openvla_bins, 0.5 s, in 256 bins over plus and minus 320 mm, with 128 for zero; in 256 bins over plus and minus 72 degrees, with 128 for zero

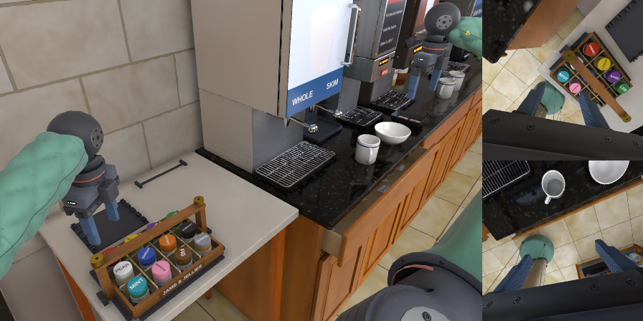R 566 -219 1057, 2 85 53, 82 -32 48, 110. L -280 135 689, 2 85 53, 21 -52 83, 60. Base. Camera 717, -2 -85 -53

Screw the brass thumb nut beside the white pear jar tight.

done
